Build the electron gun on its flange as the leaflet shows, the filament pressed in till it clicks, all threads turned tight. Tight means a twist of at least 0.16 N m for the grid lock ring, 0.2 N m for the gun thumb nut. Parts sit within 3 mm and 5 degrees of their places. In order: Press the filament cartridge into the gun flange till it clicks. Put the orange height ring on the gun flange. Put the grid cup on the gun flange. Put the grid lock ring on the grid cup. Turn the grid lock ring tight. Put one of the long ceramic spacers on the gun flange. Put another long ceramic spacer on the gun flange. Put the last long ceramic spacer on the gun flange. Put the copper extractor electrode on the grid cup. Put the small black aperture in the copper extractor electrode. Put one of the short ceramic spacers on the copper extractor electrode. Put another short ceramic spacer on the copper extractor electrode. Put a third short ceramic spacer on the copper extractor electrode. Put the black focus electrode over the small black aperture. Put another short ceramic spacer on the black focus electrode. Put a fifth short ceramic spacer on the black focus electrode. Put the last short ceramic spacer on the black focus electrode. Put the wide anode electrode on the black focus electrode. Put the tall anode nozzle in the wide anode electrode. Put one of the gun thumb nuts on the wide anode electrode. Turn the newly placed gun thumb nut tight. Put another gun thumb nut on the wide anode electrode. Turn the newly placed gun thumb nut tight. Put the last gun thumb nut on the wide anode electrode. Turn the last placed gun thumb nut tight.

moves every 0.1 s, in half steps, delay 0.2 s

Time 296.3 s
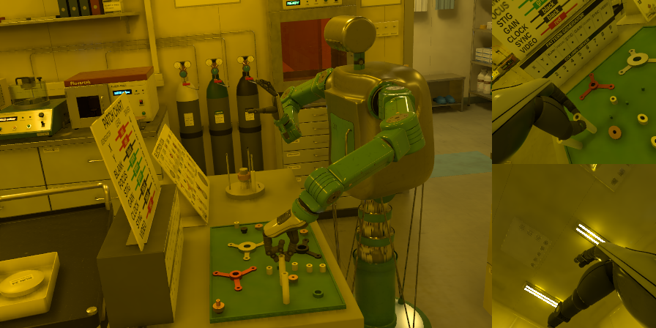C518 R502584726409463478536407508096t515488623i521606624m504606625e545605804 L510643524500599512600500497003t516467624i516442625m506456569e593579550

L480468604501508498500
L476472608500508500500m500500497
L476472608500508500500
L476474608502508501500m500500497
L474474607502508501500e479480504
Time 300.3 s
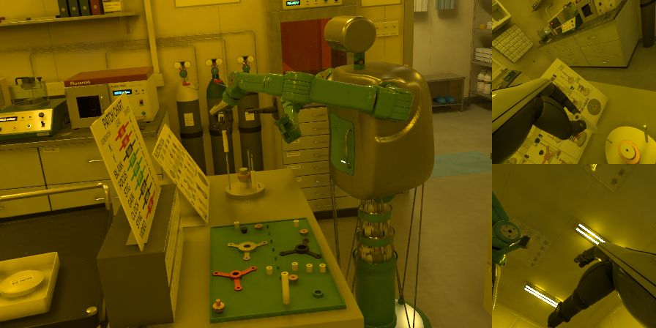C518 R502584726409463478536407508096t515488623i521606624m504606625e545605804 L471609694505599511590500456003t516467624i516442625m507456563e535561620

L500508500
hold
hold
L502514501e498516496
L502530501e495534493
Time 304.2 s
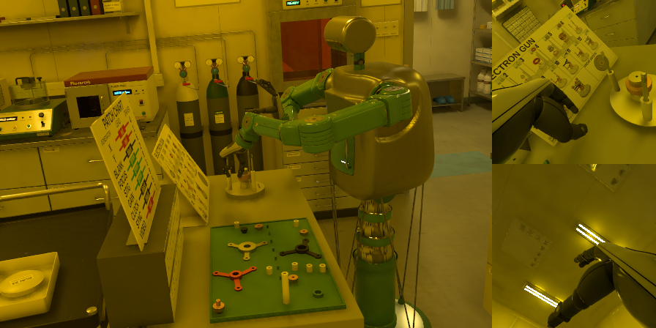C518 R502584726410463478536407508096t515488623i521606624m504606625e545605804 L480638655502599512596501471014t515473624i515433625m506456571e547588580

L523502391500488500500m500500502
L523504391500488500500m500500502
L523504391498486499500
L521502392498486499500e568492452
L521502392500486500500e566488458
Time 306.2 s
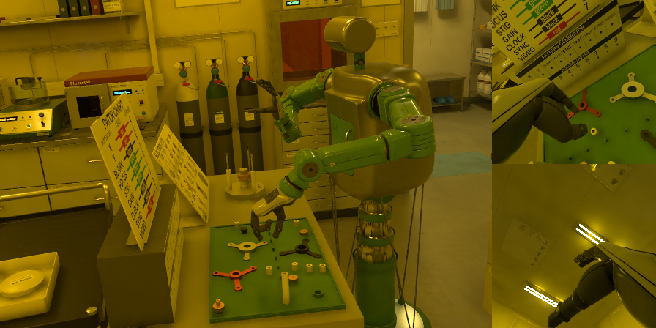C518 R502584726409463478536407509096t515488623i521606624m504606625e545605804 L505641538498599513598500519014t515473624i515433625m506457574e599584550

L521504399500488500500
L518504410498488499500e472502506
L514502434498492499500e471498505
L509500459498494499500
L505500481
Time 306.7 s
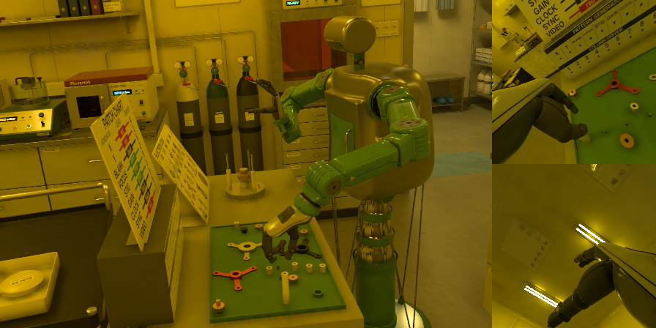C518 R502584726409463478536407508096t515488623i521606624m504606625e545605804 L510642511496599512595500530014t515473624i515433625m506457574e594585550

L499500494
hold
hold
L500518500
L500534500
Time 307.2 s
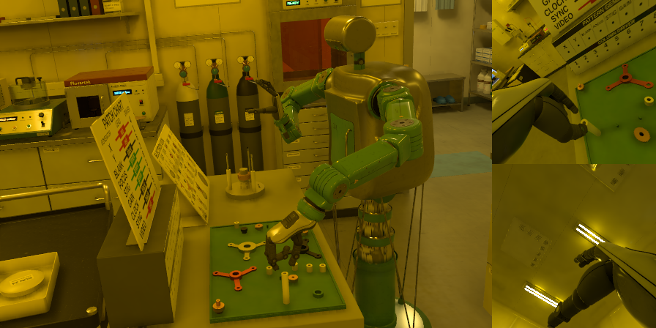C518 R502584726409463478536407509096t515488623i521606624m504606625e545605804 L511642508497599512595499531014t515473624i515433625m506457574e592585551

L500536500
L500528500499500502500
L502518501
L500506500
hold
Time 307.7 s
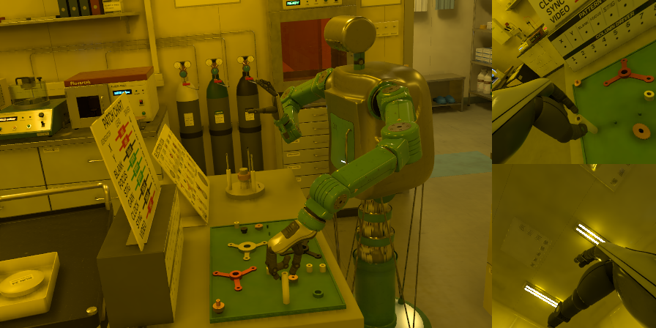C518 R502584726409463478536407509096t515488623i521606624m504606625e545605804 L511649508496599511595500531014t515473624i515433625m506457574e592588551

hold
Lt500498500i500503500
Lt500496500i500505500
Li500505500
Lt500496500i501506500
Lt500497500i501506500
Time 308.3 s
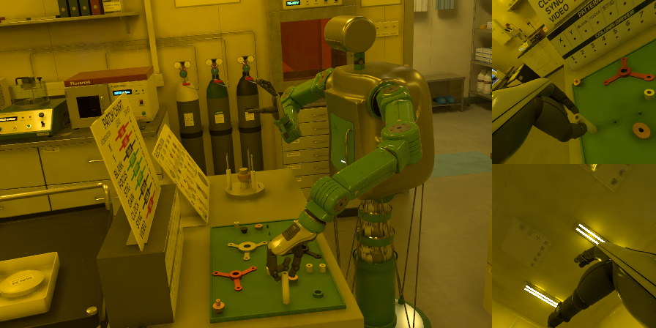C518 R502584726409463478536407509096t515488623i521606624m504606625e545605804 L511649508496599511595500531009t515470624i515437626m506457574e591588551

Lt500497500i501506500
Lt500501500i500502500
Lt500496499i500505498m500500499
Lt501491498i501508497m500500497
L500498500t501488496i502510496
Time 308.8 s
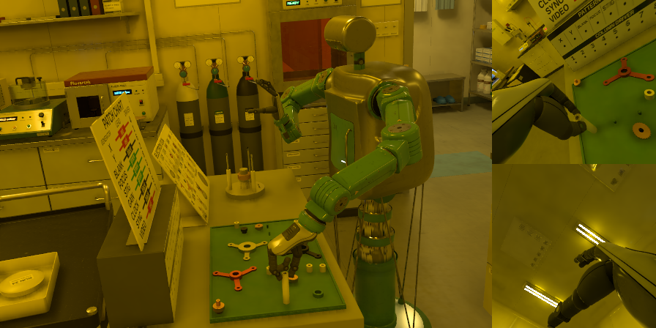C518 R502584726409463478536407509096t515488623i521606624m504606625e545605804 L511649508496599511595500531004t515469624i516442625m506456574e591588551

L500484500m500500497
L501468506t501488496i502511496m500500497
L496456530t501489497m500500497
L493450558m500500497
L491462582502502501500
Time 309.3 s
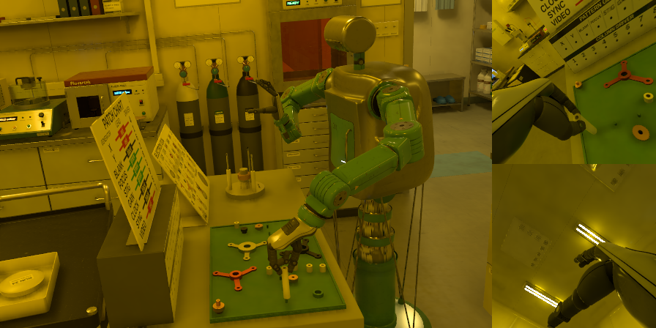C518 R502584726409463478536407509096t515488623i521606624m504606625e545605804 L511644510496599511595500532003t515467624i516442625m506456569e595586550

L491478595503504500500t502489497m500500497
L489486601501504498500
L488484603500504500500m500500497
L488484603
L489484601503504500500
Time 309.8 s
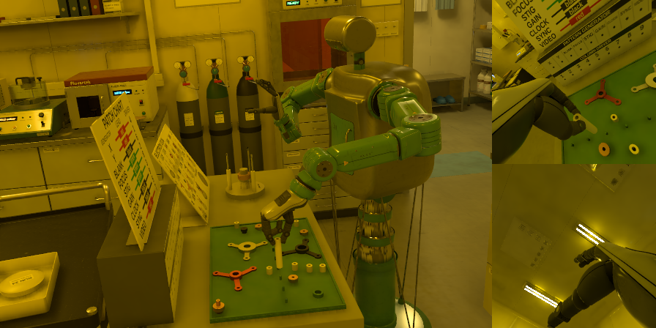C518 R502584726409463478536407509096t515488623i521606624m504606625e545605804 L508636538496599511596500529003t515467624i516442625m507456565e604582549

L488486603m500499498
L488486603e487492500
L491486602500504500500
L489486601
L488488603501504498500
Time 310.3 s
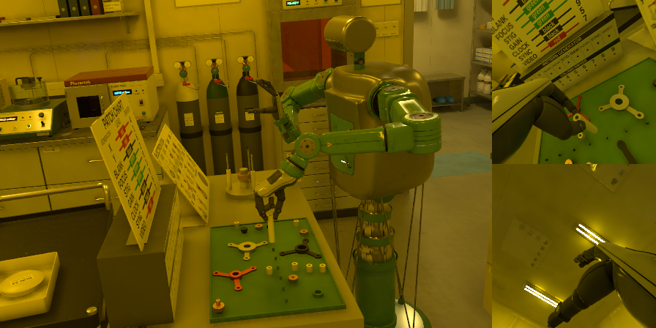C518 R502584726409463478536407509096t515488623i521606624m504606625e545605804 L505633562497599511596500526003t515467624i516442625m507455563e602581549

L488486600
L491486592502504501500
L493488581
L495492558
L496494535e478492505
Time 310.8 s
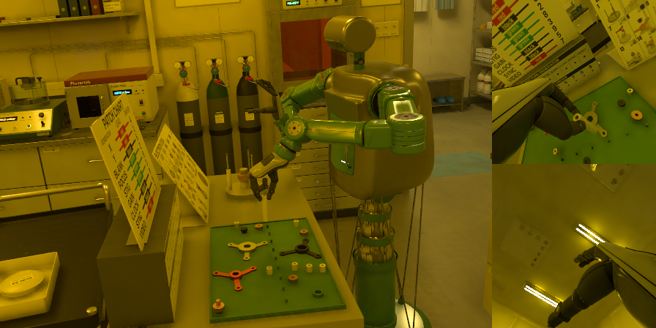C518 R502584726409463478536407509096t515488623i521606624m504606625e545605804 L502629589497599512597501524003t515467624i516442625m507455563e592582551

L498498516
hold
L500500500
hold
B500499499
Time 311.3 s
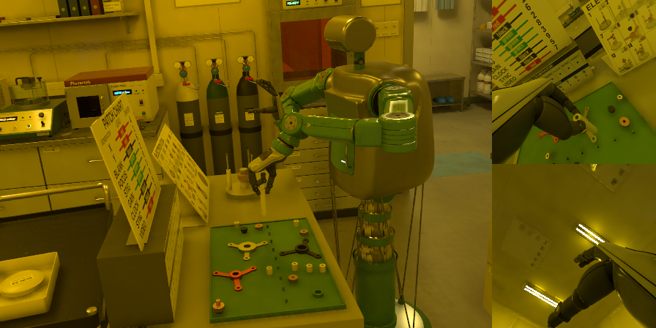C518 R502584726409463478536407509096t515488623i521606624m504606625e545605804 L502629592497599512597500524003t515467624i516442625m507455563e589581551

B499493489
B498484471
Lt503489497 B497477456
B497474451
B498476456
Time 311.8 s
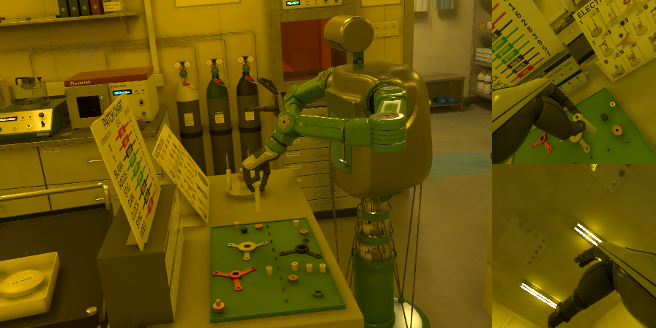C518 R505584740408463486536407506096t515488623i521606624m504606625e554605815 L494629607498599513599500516003t515467624i516442625m507455563e578581559

B499484470
hold
hold
hold
hold
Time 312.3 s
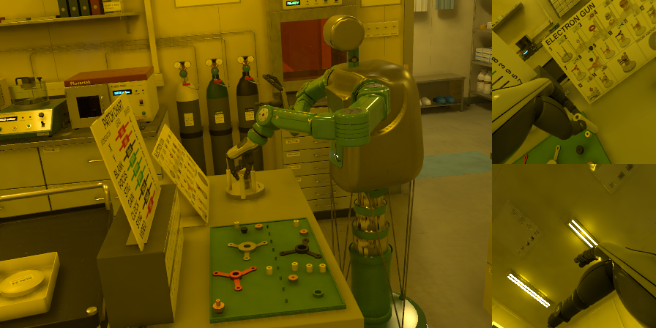C518 R510584757407463494536407502096t515488623i521606624m504606625e565605826 L486629625499599512600500507003t516467624i516442625m507455563e565581570

hold
hold
hold
L500492516
L503482538500502500500
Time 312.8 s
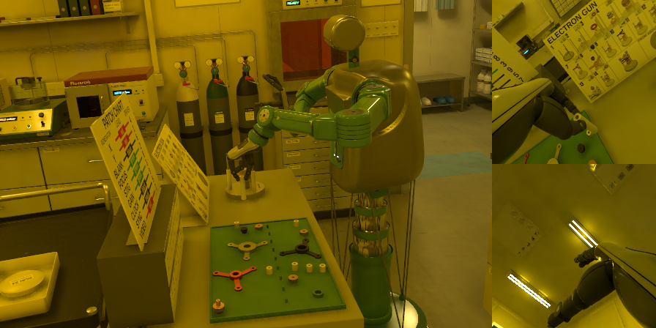C518 R509584756407463494537407502096t515488623i521606624m504606625e565605826 L486629625499599513600500507003t516467624i516442625m507455563e565581570

L504468567
L505458588500502500500
L506454599500504500500
L506452602e432474548
L508452600500504500500e431468558
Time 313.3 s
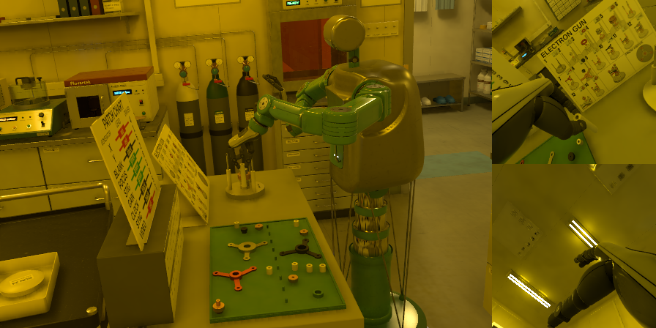C518 R509584756407463494536407502096t515488623i521606624m504606625e565605826 L488619646499599513600500504003t516467624i516442625m507455563e553578576

L508452600e434466565
L506456602500504500500
L507462605
L507468607500504500500
L507478610e449474590
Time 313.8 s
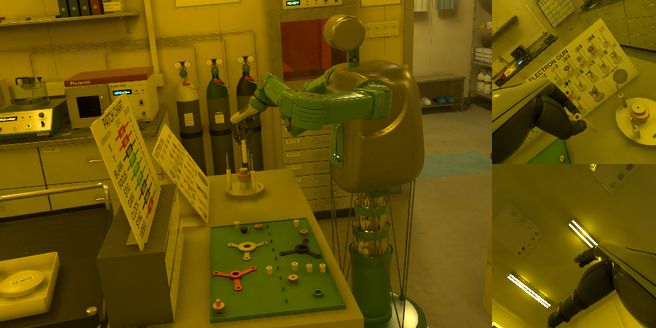C518 R509584756407463494537407502096t515488623i521606624m504606625e565605826 L489607673499599512600501502003t516467624i516442625m507455563e536570595

L507488610500504500500e456480595
L506498609500504500500e463484598
L505504603
L505506593502502501500
L505506568
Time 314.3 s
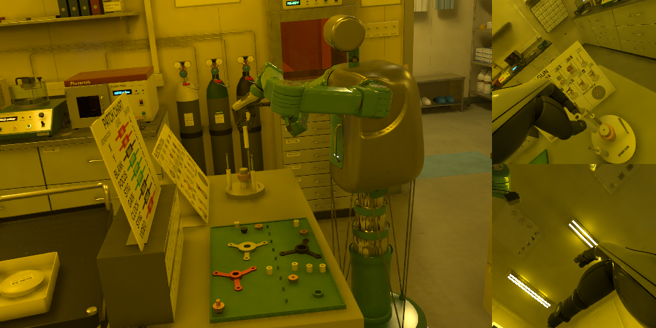C518 R509584756407463494537407502096t515488623i521606624m504606625e565605826 L491606702500599512600500499003t516467624i516442625m507455563e524565620

L503502541500502500500
L502500517t500488497i501510497
L501500506502502501500
hold
hold
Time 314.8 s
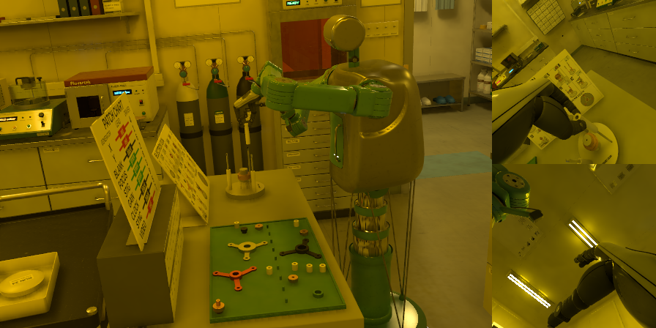C518 R509584756407463494536407502096t515488623i521606624m504606625e565605826 L492606710500599512600500497003t515466624i516442626m507455563e522566630

Lt502490497i502512496
hold
hold
L500500497
hold
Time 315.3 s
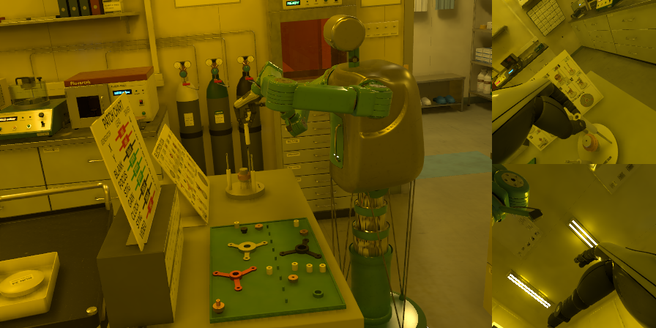C518 R509584756407463494537407502096t515488623i521606624m504606625e565605826 L492606710500599512600500497003t516466624i516442626m507455563e522566630

hold
hold
L502500501
hold
L502502501500500503500
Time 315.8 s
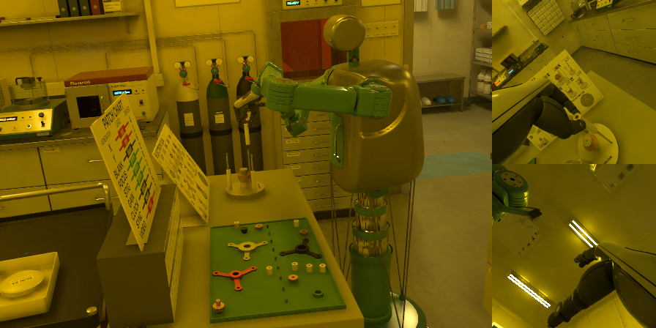C518 R509584756407463494537407502096t515488623i521606624m504606625e565605826 L492607709500599512600500497003t516466624i516442626m507455563e522566629

hold
L500502500500500503500
L500504500
L500510500
L500514500
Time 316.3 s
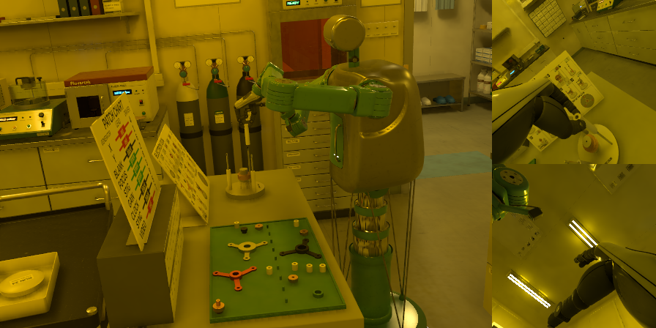C518 R509584756407463494537407502096t515488623i521606624m504606625e565605826 L492607710498599513600502497003t516466624i516442626m507455563e522566629

L500514500
L500512500
L500508500
hold
hold
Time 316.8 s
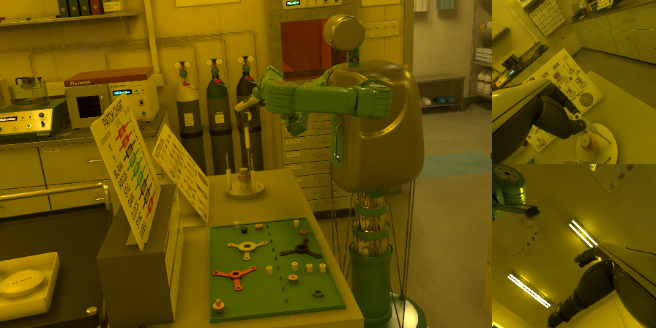C518 R509584756407463494536407502096t515488623i521606624m504606625e565605826 L492611710498599513600502497003t516466624i516442626m507455563e522568629

hold
L500514500
L500530500500500503500
L500552500e497522500
L500566500e497530500
L500574500e497538500
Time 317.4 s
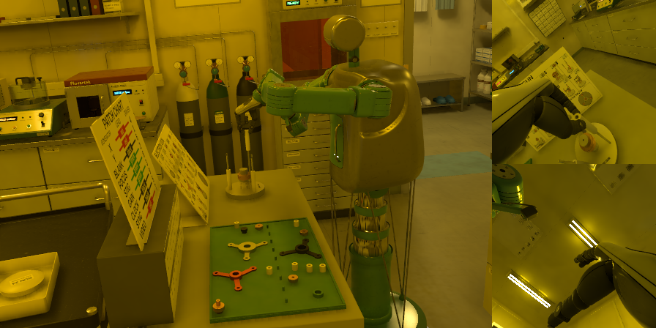C518 R509584756407463494536407502096t515488623i521606624m504606625e565605826 L492617710497599513600504497003t516466624i516442626m507455563e522571629

L502576501e498542503
L500576500e499542502
L500574500e500540503
L500566500
L500554500
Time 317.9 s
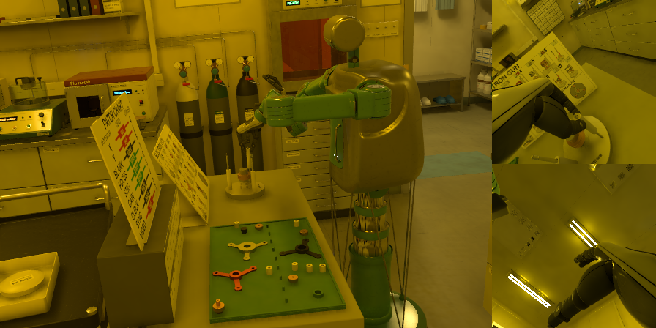C518 R509584756407463494536407502096t515488623i521606624m504606625e565605826 L492635710497599513600504497003t516466624i516442626m507455563e521582630

L500538500
L500522500
hold
hold
L500500500
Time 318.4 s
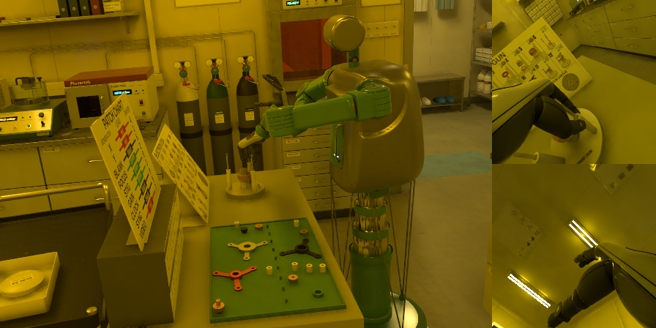C518 R509584756407463494536407502096t515488623i521606624m504606625e565605826 L492646710497599513600504497003t516466624i516442626m507455563e522587630

hold
Lt500492497i501509497
Lt500497499i500503499
Lt500501500i500499500
Li500499500
L500498500t501502500i500498500
L500482500t501502500i500498500
L500462500t500506500i499493500m500500502
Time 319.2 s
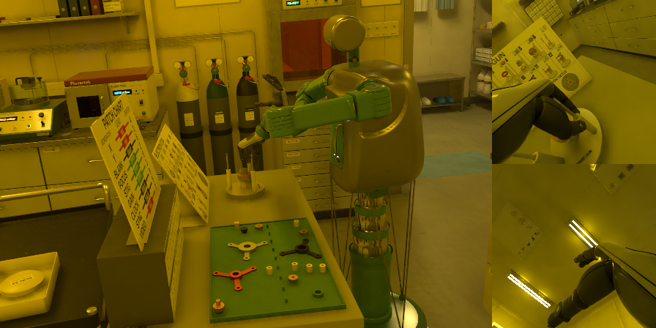C518 R509584756407463494537407502096t515488623i521606624m504606625e565605826 L492646710497599513600504497006t515468624i516440626m507455563e522587630

L500432500t500511500i500489499e498458496
L500408497t500513500i500486499m500501507e498442496
L499396494t500509500i500490500m500501504e501440493
L500398484498498499500m500501507e504446485
L497416455498494499500m500500506e510452465
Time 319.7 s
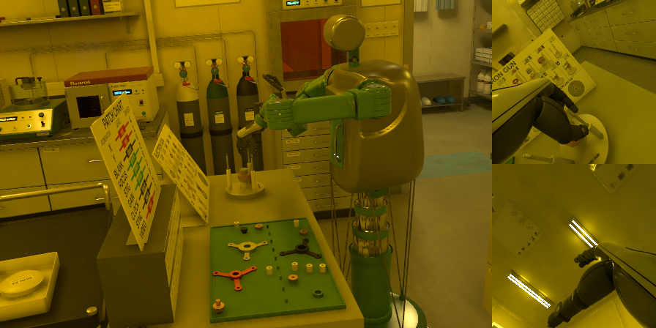C518 R509584756407463494536407502096t515488623i521606624m504606625e565605826 L492629709497599513600504497024t516480624i515427625m507456567e521576629

L495442425500490497500e517464437
L493478405500484497500
L492510397498480499500
L492526397497478498500
L492528397497478498500
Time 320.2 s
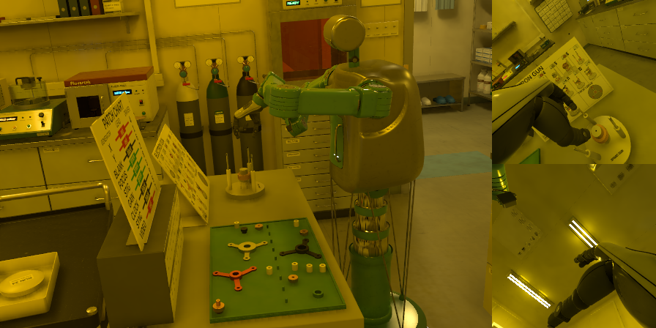C518 R509584756407463494537407502096t515488623i521606624m504606625e565605826 L491614692497599512600503507028t515483624i515423626m507456574e526570613

L493530395497478498500e534514430
L493530395497478498500e540508430
L492528397497478498500
L492528397497478498500
L493530395497478498500
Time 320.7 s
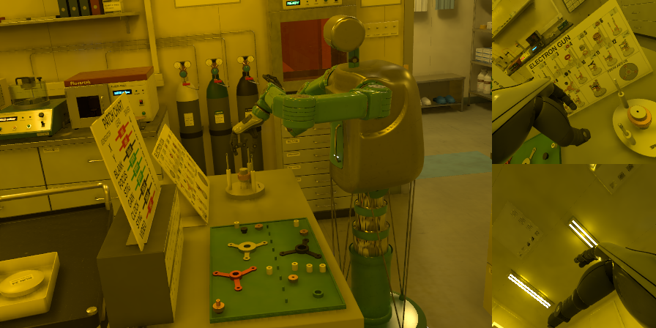C518 R509584756407463494537407502096t515488623i521606624m504606625e565605826 L489622664496599510596501527028t515483624i515423626m507456574e536574594

L492528394498478499500
L492528397498478499500e550510453
L492528397497478498500e549506457
L492528397497478498500e548508462
L493530395498476499500e547512466
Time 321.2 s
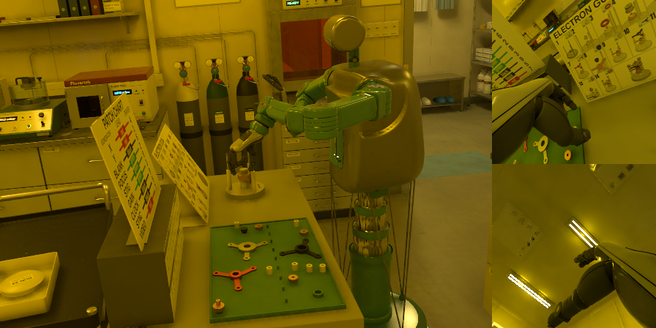C518 R509584756407463494537407502096t515488623i521606624m504606625e565605826 L487629636496600507589500546028t515483624i515423626m507456574e549578580

L493528395498478499500e548510469
L493528395497478498500e540508475
L492528397497478498500
L492528397498478499500
L492528397497478500500
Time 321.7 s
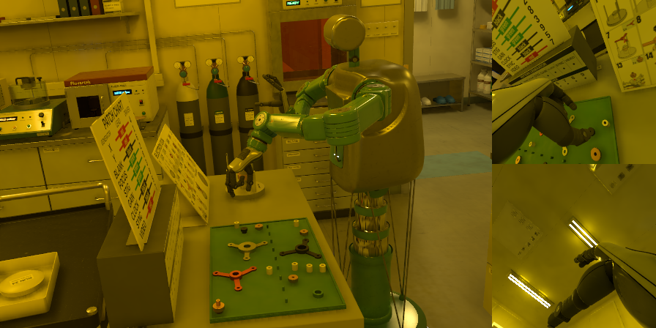C518 R510584756407463494536407502096t515488623i521606624m504606625e565605826 L485637608497600505578499563028t515483624i515423626m507456574e561581572

L493528395497478500500
L493528395498478499500
L490528396497478498500e508502496
L492528397497478498500
L492526397497478500500
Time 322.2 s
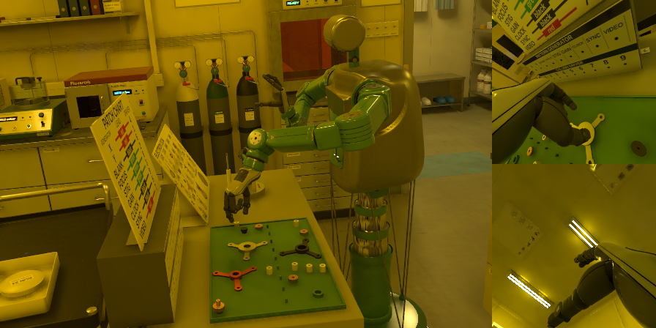C518 R509584756407463494536407502096t515488623i521606624m504606625e565605826 L483645580498600503563499577028t515483624i515423626m507456574e566583569

L493528395497478500500
L492528397498478499500
L493526405497480498500
L492522417496482499500e473508515
L494516439497486500500e477504513
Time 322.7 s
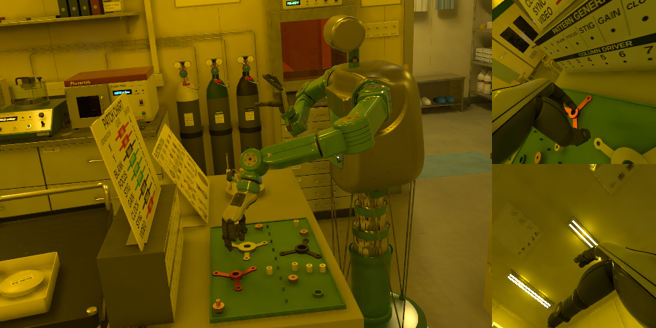C518 R509584756407463494536407502096t515488623i521606624m504606625e565605826 L481653550500600501545499589028t515483624i515423626m507456574e563586571

L496508463499492502500
L498506483
hold
hold
hold
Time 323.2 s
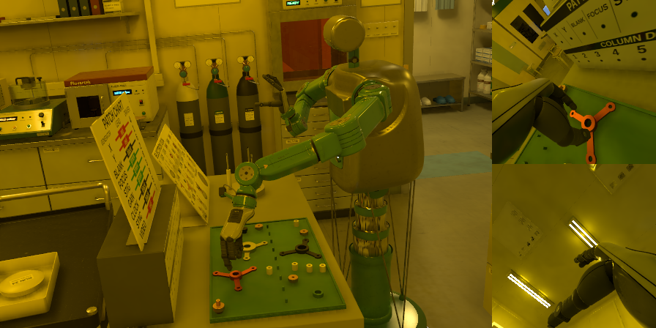C518 R509584756407463494536407502096t515488623i521606624m504606625e565605826 L480656540500600500539500592028t515483624i515423626m507456574e560587573

L499510502
L497522500
L497534500
L499538502
L499532502
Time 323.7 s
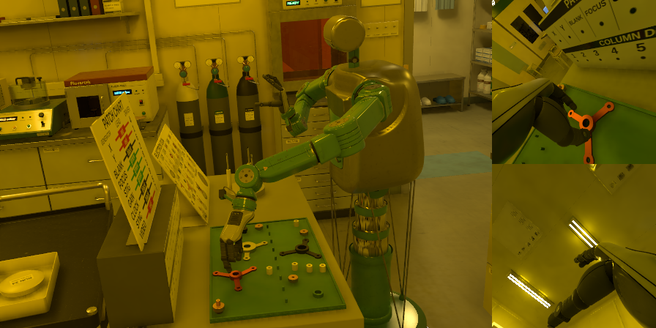C518 R509584756407463494536407502096t515488623i521606624m504606625e565605826 L480660540500600500538500592028t515483624i515423626m507456574e559589574

L501520498
L500510500
hold
hold
hold
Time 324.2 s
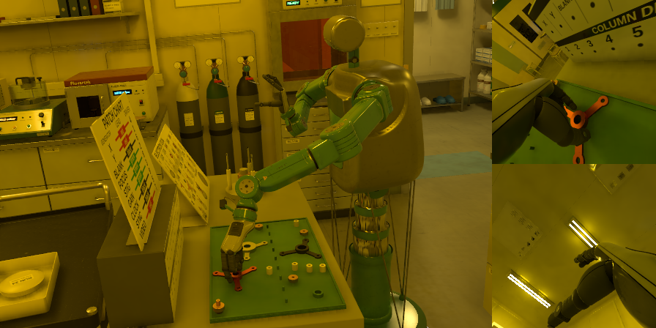C518 R509584756407463494537407502096t515488623i521606624m504606625e565605826 L480665540500600500539500592028t515483624i515423626m507456574e557591575

Lt500494500i500506500
Lt500489500i500511500
Lt500497500i500503500
Lt500491498i501509498m500500498
Lt501486497i502514496m500500497
Lt501482496i502518495m500500497
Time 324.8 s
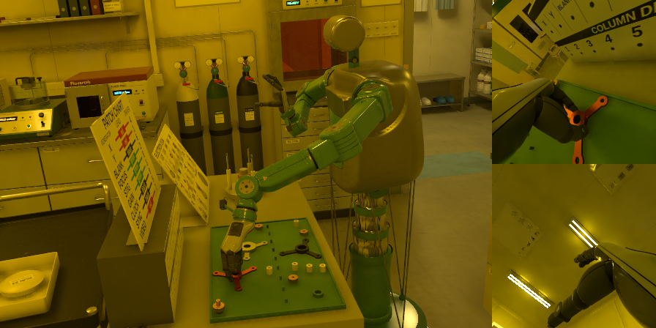C518 R509584756407463494537407502096t515488623i521606624m504606625e565605826 L480665540500600500539500592017t515475624i515430625m507456574e557591575

Lm500500497
Lm500500497
Lm500500497
Lm500500497
hold
Lt501483495m500500497
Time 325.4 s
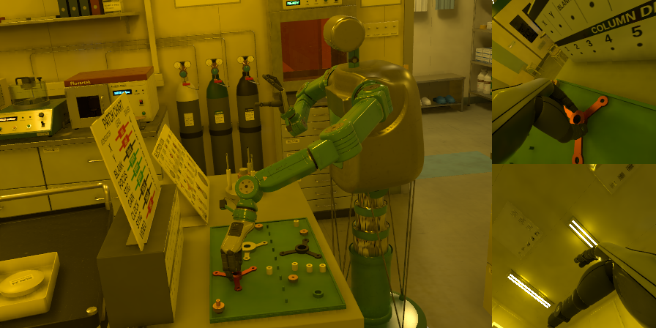C518 R509584756407463494537407502096t515488623i521606624m504606625e565605826 L480665540500600500539500592014t515473624i515432625m507456567e557591575

hold
Lm500500497
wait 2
L502484501i503517495m500499499
L501466511500502500500
L501458544500512500500
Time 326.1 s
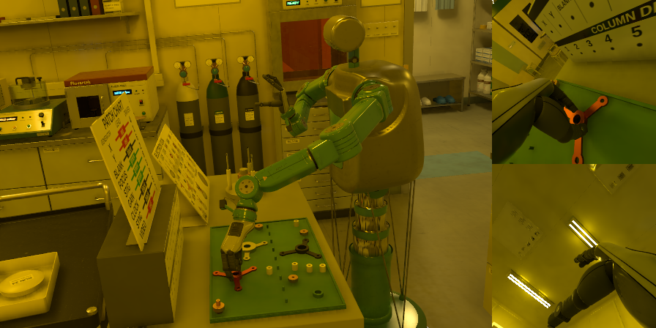C518 R509584756407463494536407502096t515488623i521606624m504606625e565605826 L480665541500600500539500592014t515473624i515432625m507456563e558590574

L503460577500522500500
L504464595500528500500e525476484
L504466602501530498500
L504468605501530498500
L505468603501530498500
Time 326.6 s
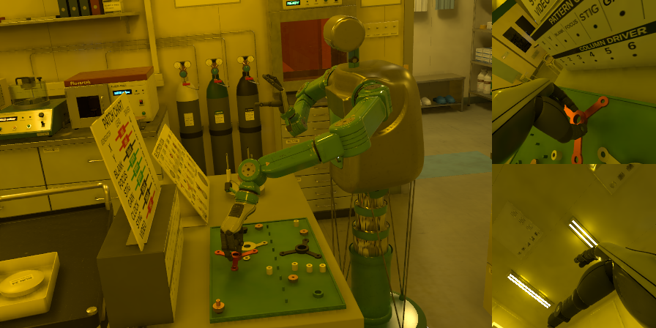C518 R509584756407463494537407502096t515488623i521606624m504606625e565605826 L480655557499600500553501585014t515473624i516432625m507455563e564585570

L504468605501530498500
L504468605501530498500
L504468605500530500500e489488504
L505470603500530500500e485488506
L505468603501530498500e481488508
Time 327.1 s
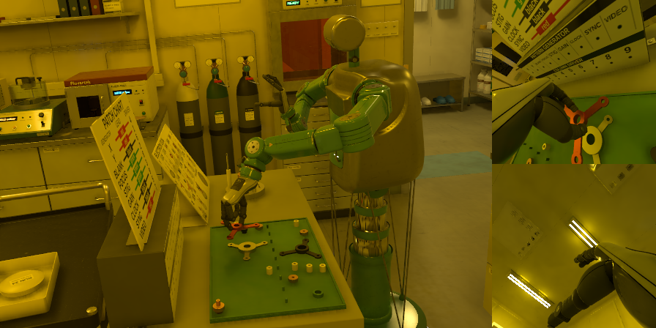C518 R509584756407463494537407502096t515488623i521606624m504606625e565605826 L481646585500600500574500567014t515473624i516432625m507455563e565583570

L504468605501530498500e476492511
L502468604501530498500e470490515
L504470602501530498500e464486520
L505468603500530500500t503484495
L505468603500530500500
